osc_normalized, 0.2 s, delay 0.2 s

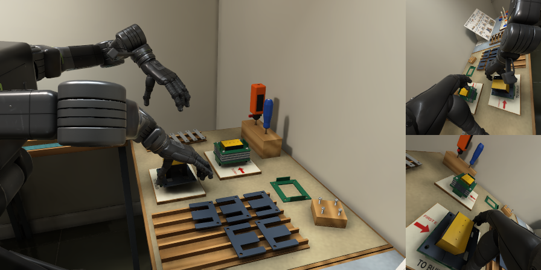R 488 -13 45, 6 3 -100, 98 18 7, 96, tips 15 -25 117, 21 93 126, 4 97 126, -13 117 116, -29 114 95. L 439 133 213, 7 -3 -100, -79 61 -7, 96, tips 15 21 119, 22 -113 120, 4 -99 125, -13 -114 118, -28 -111 98. Base. Camera 455 -765 529, 10 90 -42, 99 -11 0

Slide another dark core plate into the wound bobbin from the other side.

[-0.029, -0.136, 0.016, -0.025, 0.051, -0.006, -1.00, 0.000, 0.000, 0.000, 0.000, 0.000, 0.000, 0.000, 0.000, 0.000, 0.000, 0.000, 0.000, 0.000, 0.000, 0.000, 0.000, 0.000, 0.000, 0.000, 0.000, 0.000, -1.00, 0.000, 0.000, 0.000, 0.000, 0.000, 0.000, 0.000, 0.000, 0.000, 0.000, 0.000, 0.000, 0.000, 0.000, 0.000, 0.000, 0.000, 0.000]
